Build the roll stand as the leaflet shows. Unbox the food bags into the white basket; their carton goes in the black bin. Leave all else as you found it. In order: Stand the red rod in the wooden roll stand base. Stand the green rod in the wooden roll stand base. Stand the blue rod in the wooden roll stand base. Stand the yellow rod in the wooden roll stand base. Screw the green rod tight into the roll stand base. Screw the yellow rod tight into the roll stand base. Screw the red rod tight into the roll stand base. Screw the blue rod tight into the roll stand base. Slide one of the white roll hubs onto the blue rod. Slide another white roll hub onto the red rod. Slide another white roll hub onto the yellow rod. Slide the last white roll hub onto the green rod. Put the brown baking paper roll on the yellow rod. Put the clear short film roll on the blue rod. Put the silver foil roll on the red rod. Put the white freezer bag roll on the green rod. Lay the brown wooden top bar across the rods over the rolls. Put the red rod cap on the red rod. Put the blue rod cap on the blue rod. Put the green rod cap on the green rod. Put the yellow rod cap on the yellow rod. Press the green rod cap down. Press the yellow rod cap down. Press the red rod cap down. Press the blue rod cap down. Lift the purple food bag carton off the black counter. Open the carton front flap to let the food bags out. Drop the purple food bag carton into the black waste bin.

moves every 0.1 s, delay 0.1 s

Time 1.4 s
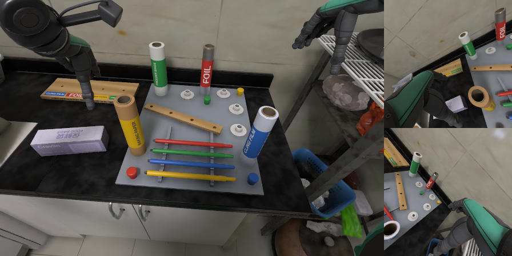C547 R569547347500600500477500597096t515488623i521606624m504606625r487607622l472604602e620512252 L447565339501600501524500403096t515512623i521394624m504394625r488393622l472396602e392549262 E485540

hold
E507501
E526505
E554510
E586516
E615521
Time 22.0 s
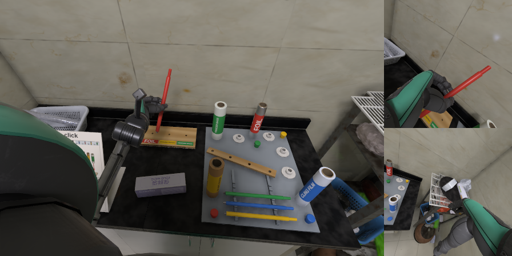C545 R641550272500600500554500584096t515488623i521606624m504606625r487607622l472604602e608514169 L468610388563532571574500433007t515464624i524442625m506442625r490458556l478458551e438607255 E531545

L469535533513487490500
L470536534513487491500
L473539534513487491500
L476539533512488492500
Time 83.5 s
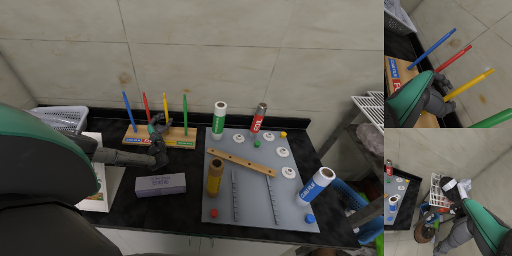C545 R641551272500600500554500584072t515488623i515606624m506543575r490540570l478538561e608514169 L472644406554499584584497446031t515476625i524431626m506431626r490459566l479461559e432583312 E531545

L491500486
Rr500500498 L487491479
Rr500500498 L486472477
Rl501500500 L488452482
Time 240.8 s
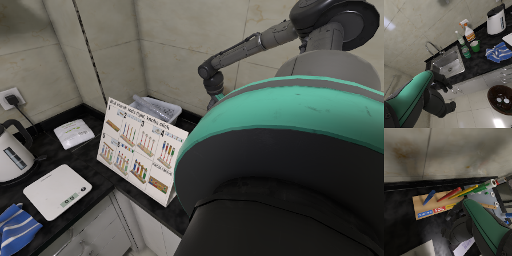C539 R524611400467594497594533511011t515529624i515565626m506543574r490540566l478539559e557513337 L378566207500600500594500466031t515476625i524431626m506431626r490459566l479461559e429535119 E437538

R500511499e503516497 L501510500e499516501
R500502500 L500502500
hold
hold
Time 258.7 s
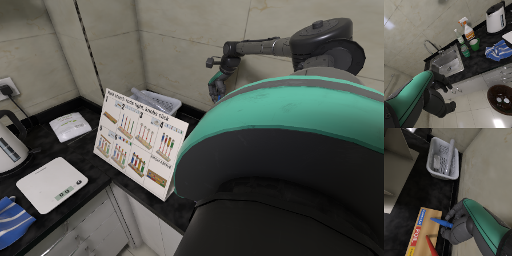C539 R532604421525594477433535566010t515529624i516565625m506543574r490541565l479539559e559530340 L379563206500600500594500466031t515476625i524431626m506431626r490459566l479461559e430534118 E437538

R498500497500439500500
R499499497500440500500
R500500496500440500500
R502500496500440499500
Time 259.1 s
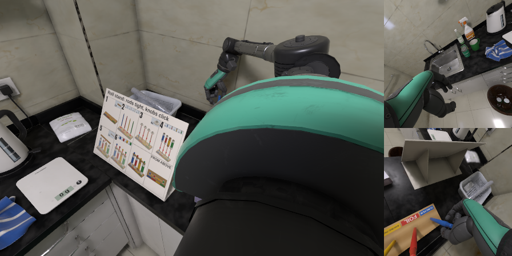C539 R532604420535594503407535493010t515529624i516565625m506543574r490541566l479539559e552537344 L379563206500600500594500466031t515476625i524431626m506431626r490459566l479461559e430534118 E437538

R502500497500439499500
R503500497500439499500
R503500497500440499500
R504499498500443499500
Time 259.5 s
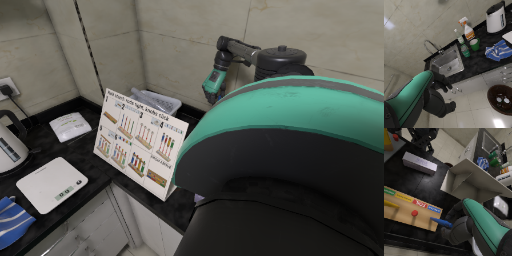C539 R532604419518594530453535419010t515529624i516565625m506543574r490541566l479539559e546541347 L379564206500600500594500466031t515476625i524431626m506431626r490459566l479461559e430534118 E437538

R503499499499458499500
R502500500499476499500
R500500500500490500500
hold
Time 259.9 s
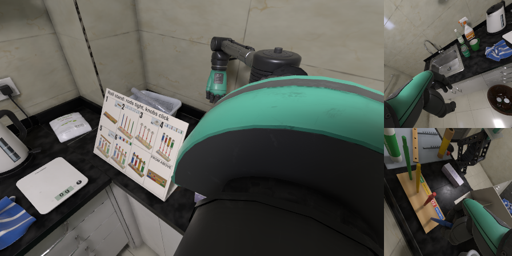C539 R532604420504594534490535407010t515529624i516565625m506543574r490541566l479539559e545542347 L379564206500600500594500466031t515476625i524431626m506431626r490459566l479461559e430534118 E437538

hold
hold
Rt500503501i500495500
hold
R499499500500501500500t499504500i500495500
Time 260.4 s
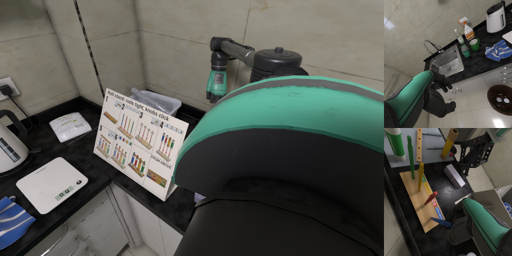C539 R532604419504594535491535407008t516530624i516563626m506543574r490541566l479539559e545542347 L379564206500600500594500466031t515476625i524431626m506431626r490459566l479461559e430534118 E437538

R499499500500502500500t500505500i500499500
R500500500500504500500t500505500
R500500500500508500500t500502499i500496499
R499500500500518500500t500505498i501491498m500500498r500500499l500500499
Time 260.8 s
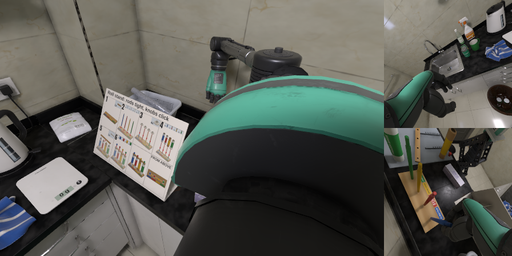C539 R532604419506594534487535407004t515533625i515562626m506543574r490541566l479539559e545542347 L379564206500600500594500466031t515476625i524431626m506431626r490459566l479461559e430534118 E437538

R498500500500530500500t501509497i502487496m500500497r500500497l500500497
R497500501500543500500t502510497m500500497l501500497
R497500502500553500500t502512497m500500497r500500497
R498500503501558500500m500500497r500500497l501501498
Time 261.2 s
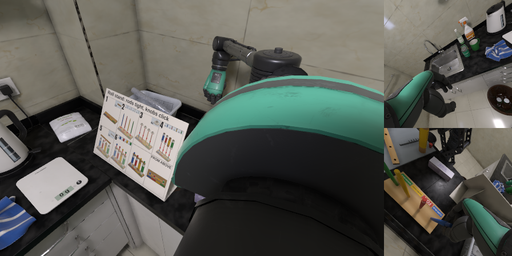C539 R532604419524594525438535430003t514533624i516559625m506543571r490541562l479540556e546542347 L379564206500600500594500466031t515476625i524431626m506431626r490459566l479461559e430534118 E437538

R498499503501560500500i502489496m500500497l500500498
R499499503501560501500t503513496m500500497r499500497l500500498
R500500503500560501500t503512496m500500497l500500498
R501500503500560500500i501489497m500500497r500501497l500501498
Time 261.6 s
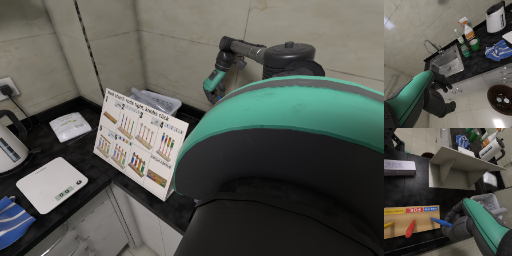C539 R532604420535594500406535501003t514533624i516559625m506544567r490540559l479540554e553535343 L379563206500600500594500466031t515476625i524431626m506431626r490459566l479461559e430534118 E437538

R501500503500560500500e518482490
R502500502501560500500m500500497r500501498l500501498
R502500502501560500500
R503500501501559499500
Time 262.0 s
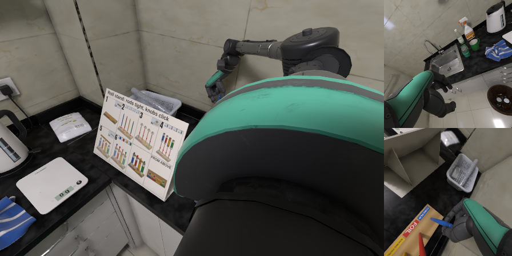C539 R532604421526594477432535564003t514533624i516559626m506544564r490541557l478541552e559528340 L379564206500600500594500466031t515476625i524431626m506431626r490459566l479461559e430534118 E437538

R503500500500559499500t504512496m500501499r500501499
R503500499500560499500
R503500499500560499500
R502500498500560499500
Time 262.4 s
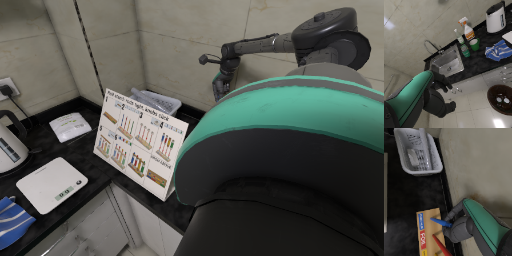C539 R533604421496594466513534593004t514533624i516559626m506545563r490542556l478541551e560522338 L379564206500600500594500466031t515476625i524431626m506431626r490459566l479461559e430534118 E437538

R502499498500560500500
R502500497500559500500
R501500497500559499500
R500499496500560499500
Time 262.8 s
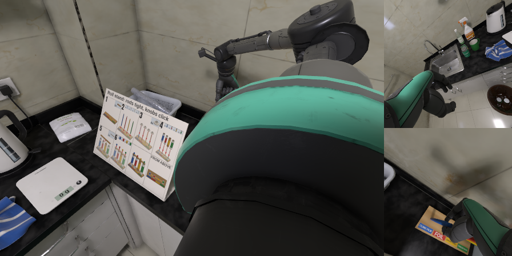C539 R533604421472594482578533553004t514533624i516559626m506545563r490542556l478541551e557522340 L379564206500600500594500466031t515476625i524431626m506431626r490459566l479461559e430534118 E437538

R500499496500560500500
R499500497500559500500t505512497r499501500
R498499497499559500500
R497499497500560501500
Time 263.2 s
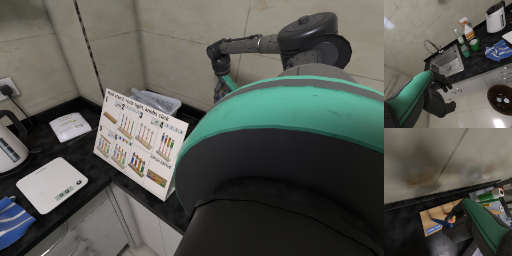C539 R533604420468594509592533477003t514534624i515560626m506545563r490543556l478541551e553530343 L379564206500600500594500466031t515476625i524431626m506431626r490459566l479461559e430534119 E437538

R497500497500556501500
R498500498500536500500
R499500500499515500500
hold
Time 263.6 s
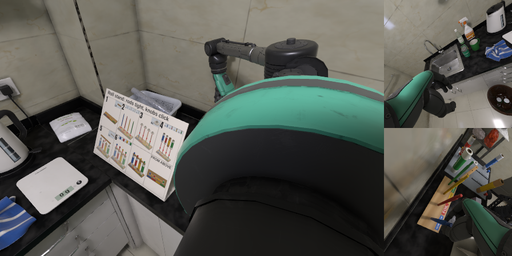C539 R533604419477594524567533433003t516534624i515560626m506545563r490543556l478541551e550538345 L379564206500600500594500466031t515476625i524431626m506431626r490459566l479461559e430534118 E437538

hold
R500500501501497500500t502508498i502490497
R500500501501495500500t501503499i501497499
R500500501500489500500t500499500i500501500
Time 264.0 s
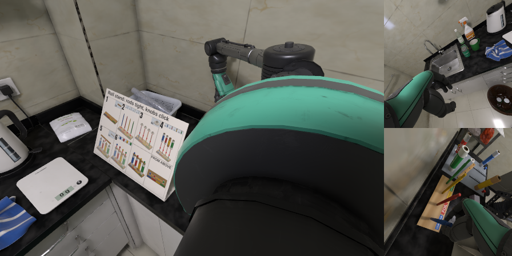C539 R533604420477594524568534435004t516534624i516561626m506545563r490543556l478541551e550537345 L379564206500600500594500466031t515476625i524431626m506431626r490459566l479461559e430534119 E437538

R501500502499480500500t500499500
R501500503499463500500t500498500i499501500
R501500504500448500500t500498500i500502500
R501500504500440500500t500495500i500505499m500500502r500499501l500499501
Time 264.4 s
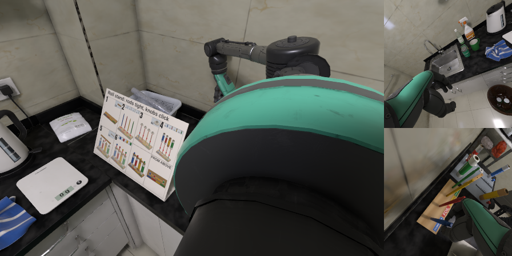C539 R533604420470594513587533464007t516532624i515563626m506545563r490543556l478541551e553531344 L379564206500600500594500466031t515476625i524431626m506431626r490459566l479461559e430534118 E437538

R500499503499439500500t500497500r500500503l501498503
R499499503499439500500i500502499m500499507r500499504l501498505
R498499503500439500500i500499500m500499504r501497504
R498500503500439500500t499499500m500498505r500498504
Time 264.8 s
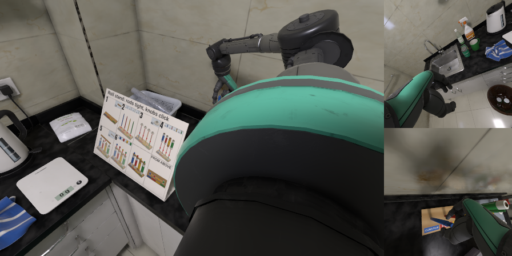C539 R532604421470594484584533543012t516529624i515567625m506544567r490542560l479539555e557523340 L379564206500600500594500466031t515476625i524431626m506431626r490459566l479461559e430534118 E437538

R498500502500439500500m500499504r500498503l500500502
R497500501500439500500r500500502
R497499500500438500500m500500502r500500502l500500502
R496500500500438500500m500501502r500500502
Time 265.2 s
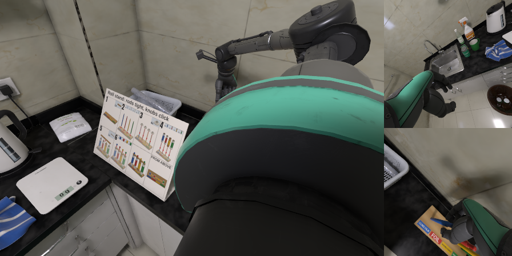C539 R532604421497594466511534593011t515528624i515566626m507542572r490540564l478539558e560522338 L379564206500600500594500466031t515476625i524431626m506431626r490459566l479461559e430534118 E437538

R496500500500439500500r500500502l501500502
R496500499500439500500
R497500498500438500500m500501501r500501501
R498500497500438500500
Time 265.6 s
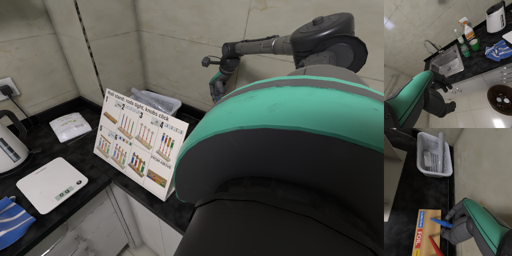C539 R532604421524594475437535569012t515528624i515566626m507543574r490540566l479539560e559528340 L379564206500600500594500466031t515476625i524431626m506431626r490459566l479461559e430534118 E437538

R498500497500438500500
R498499496500438500500
R499500496500438500500
R501500496500438499500
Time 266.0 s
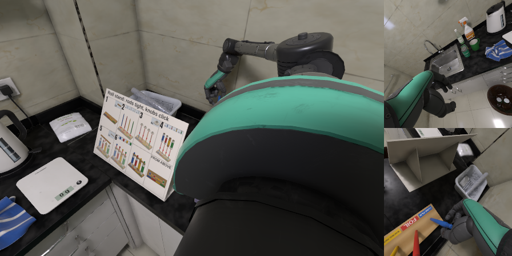C539 R531604420535594502406535496012t515528624i515566626m507544574r490540566l479539560e553536344 L379564206500600500594500466031t515476625i524431626m506431626r490459566l479461559e430534118 E437538

R502500497500438499500
R502499497500438499500
R503500497500439499500
R504500498500439499500
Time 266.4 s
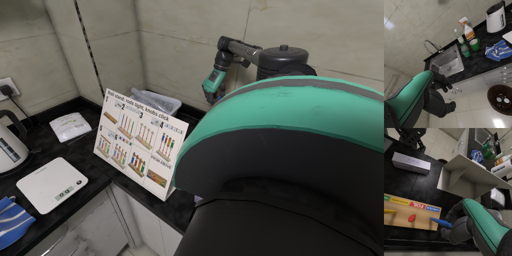C539 R531604420524594526436535432012t515528624i515566626m507544574r490540566l479539560e546541347 L379564206500600500594500466031t515476625i524431626m506431626r490459566l479461559e430534118 E437538

R504499499499443499500
R502499499499463499500
R501500499500485499500
R501500500500497500500
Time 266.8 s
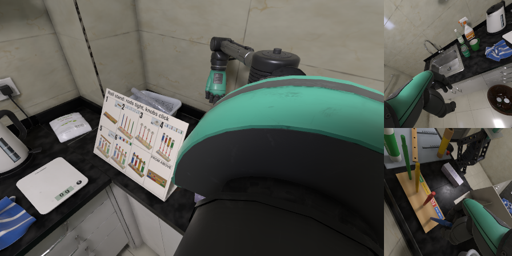C539 R532604419504594534490534407012t515528624i515566626m507544574r490540566l479539560e545542347 L379564206500600500594500466031t515476625i524431626m506431626r490459566l479461559e430534118 E437538

R500500500500500500500
R500500500t500503500i500497500
R501500500t500505500i500494500
R502501500500501500500
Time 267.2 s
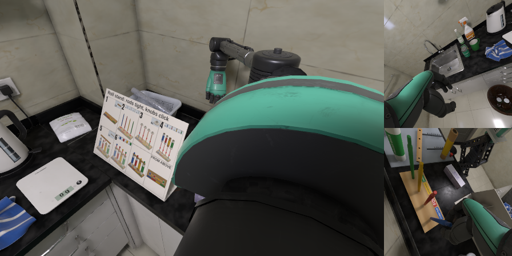C539 R532604419504594534491535407009t515530624i515564626m507544574r490540566l479539560e544542347 L379564206500600500594500466031t515476625i524431626m506431626r490459566l479461559e430534118 E437538

Rt500504500i501494500
R501500500500502500500t500504500i500499500
R500500500500504500500t500502499i500496499
R500500500500508500500t501506498i501492497m500500499r500500499l500500499
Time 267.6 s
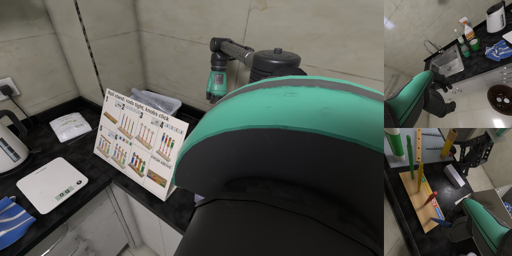C539 R532604419505594534489535407005t515533625i515561626m507544574r490540566l479539560e545542347 L379564206500600500594500466031t515476625i524431626m506431626r490459566l479461559e430534119 E437538

R499500501500518500500t501510497i502488496m500500497r500500497l500500497
R499500501500530500500t502511497i502488496l501500497
R498500501501544500500m500500497r500500497
R498500502501553500500m500500497r500500497l501501497
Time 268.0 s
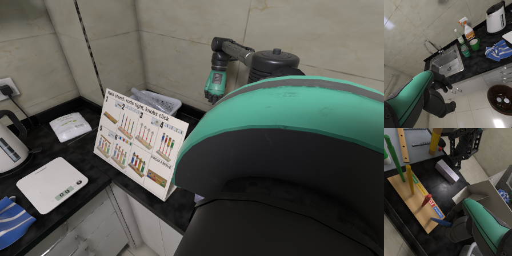C539 R532604419516594531461535415003t514533624i516559625m507544571r490540563l479539557e545542347 L379564206500600500594500466031t515476625i524431626m506431626r490459566l479461559e430534118 E437538

R498500503500558501500m500500497
R499500503500560501500m500500497r500500497l500500498
R500500503501560500500m500500497r500500497l500500498
R500500503501560500500
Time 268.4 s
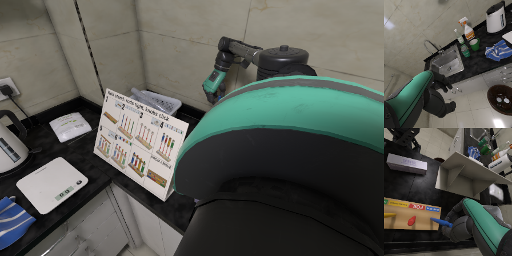C539 R532605420534594510411535471003t514533624i516559625m507544568r490540560l479540554e551537344 L379564206500600500594500466031t515476625i524431626m506431626r490459566l479461559e430534118 E437538

R501500503500560500500m500500497r500501498l500501498e520481490
R502500503500560501500
R502500503501560500500t504511497m500500497r499501498
R503500502501560500500
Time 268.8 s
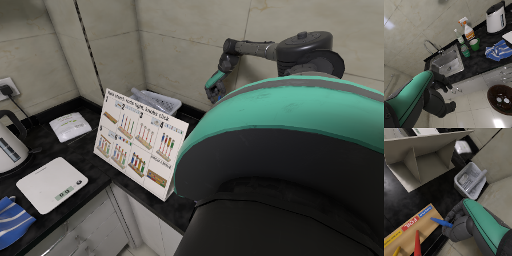C539 R532604421530594482420535548003t514533624i516559625m507544564r490541557l479541552e558530341 L379564206500600500594500466031t515476625i524431626m506431626r490459566l479461559e430534118 E437538

R503500501501560500500m500501499r500501499l500501499
R503500500500559500500
R503500500500559499500
R503500499500560499500r499502499
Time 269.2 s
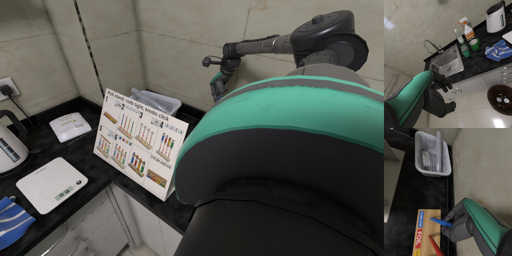C539 R533604421507594467482534592004t515533624i516559625m507545563r490542556l478542551e560523338 L379564206500600500594500466031t515476625i524431626m506431626r490459566l479461559e430534118 E437538

R503500498500560499500
R503500498500560500500
R502500498500560500500
R501500497500559499500
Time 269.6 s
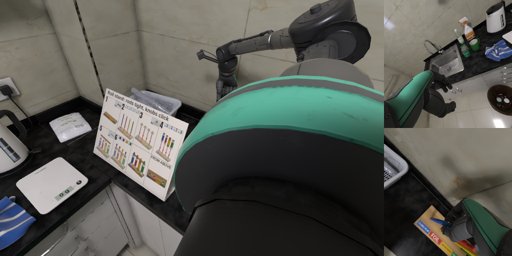C539 R533604421476594476565534568004t515533624i516559625m507545563r490543556l478542551e557521340 L379564206500600500594500466031t515476625i524431626m506431626r490459566l479461559e430534119 E437538

R501499497500559499500
R500500497500560500500
R500500497500560500500
R499499497500560500500
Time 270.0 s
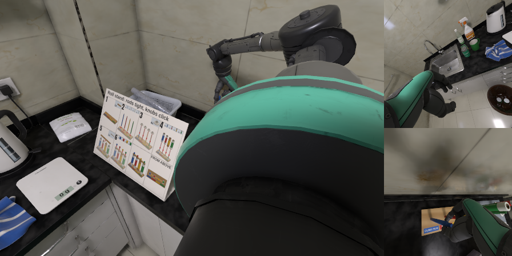C539 R533604420467594499594533506004t514533624i516559625m507545563r490543556l478542551e554527343 L379564206500600500594500466031t515476625i524431626m506431626r490459566l479461559e430534119 E437538

R498500497500559500500
R498500498500556501500
R499500498500536501500
R499500500500515500500
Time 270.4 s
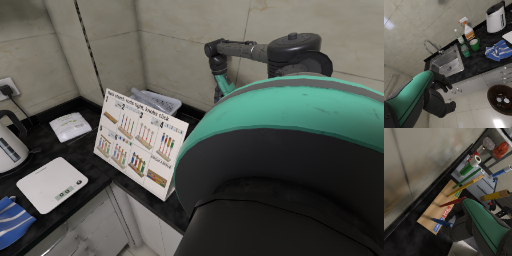C539 R533605420476594524570534437004t514534624i516560626m507545563r490543556l478542551e551537345 L379564206500600500594500466031t515476625i524431626m506431626r490459566l479461559e430534119 E437538

hold
hold
R501500501500498501500t503508498i501492498
R501500501500495501500t501503499i500497499
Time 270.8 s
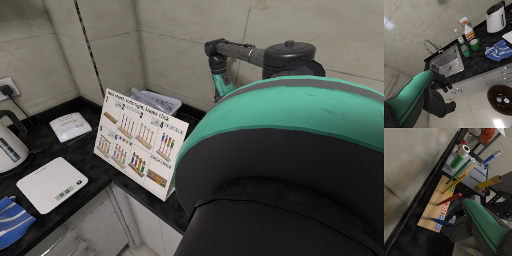C539 R533605420477594525566534433004t514534624i516560626m507545563r490543556l478542551e550538345 L379564206500600500594500466031t515476625i524431626m506431626r490459566l479461559e430534119 E437538

R501500501500488500500t500499500i500501500
R501500502500480500500t500499500i500501500
R501500503500464500500t500498500i500502500
R502499504499450500500t500498500i500502500
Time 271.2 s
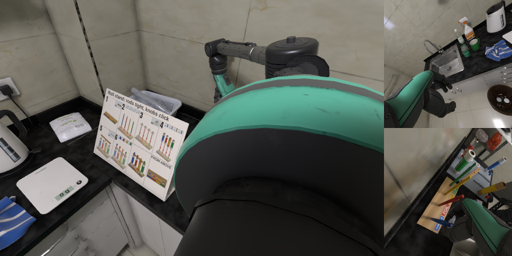C539 R533605420471594517583534456007t514532624i515562626m507545563r490543556l478542551e552533344 L379564206500600500594500466031t515476625i524431626m506431626r490459566l479461559e430534118 E437538

R501499503499443499500t500497500i499503500
R500499503499442500500m500500502r500499502l500499501
R499499503500441500500t501498500i500502500m500498504r500498504l500499504
R499499503500441500500m499498507r501497505l500499503
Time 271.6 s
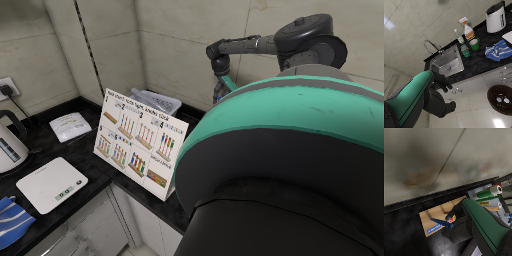C539 R533604421468594489589533530011t514529624i515565626m507545565r490542558l478541552e555524341 L379564206500600500594500466031t515476625i524431626m506431626r490459566l479461559e430534118 E437538

R498500502500442500500m499500505r500499506l501499505
R498500502500442500500m500501504r500500504l500500503
R497500502500441500500m500501503r500501503l500500503
R497499501500441500500r500500502
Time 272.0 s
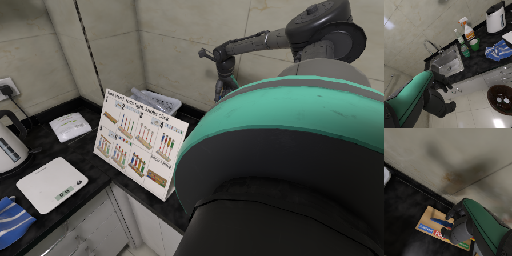C539 R533604421484594471547534582011t515529624i515566626m506544571r490541563l478540557e558521339 L379564206500600500594500466031t515476625i524431626m506431626r490459566l479461559e430534118 E437538

R496500500500441500500m500500502
R496500500500441500500r500499501l501500501
R497500499500441500500m500500501r500499501
R497499498500441500500m500499501
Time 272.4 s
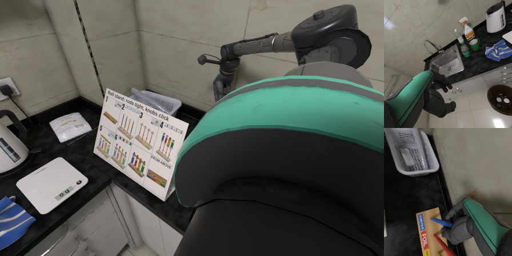C539 R532604421515594469462535586011t515529624i515566626m506544573r490540565l479540558e560526339 L379564206500600500594500466031t515476625i524431626m506431626r490459566l479461559e430534118 E437538

R497499498500441500500l500499501
R498500497500440500500
R499500497500440500500
R499500497500441500500
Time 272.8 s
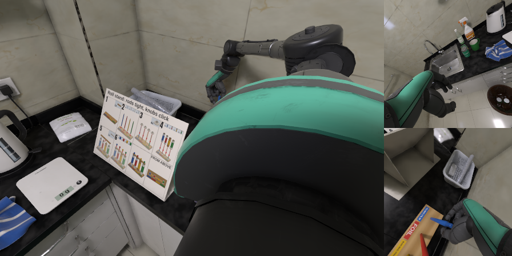C539 R532604420533594490411535529011t515529624i515566626m507543574r490540566l478539559e556533342 L379564206500600500594500466031t515476625i524431626m506431626r490459566l479461559e430534118 E437538

R499500496500441500500
R501500496500445500500
R501499498500464500500
R501499499500485499500
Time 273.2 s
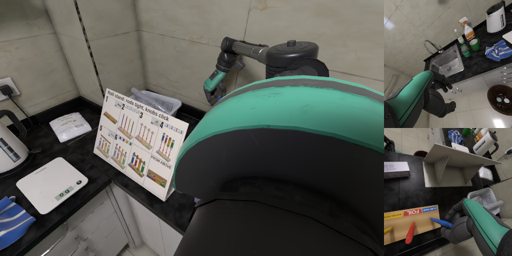C539 R532604420532594513413535464011t515529624i515566626m507543574r490540566l478539559e550539345 L379564206500600500594500466031t515476625i524431626m506431626r490459566l479461559e430534118 E437538

hold
hold
R500500500500501500500t500503500i500495500
Rt500505500i500493500
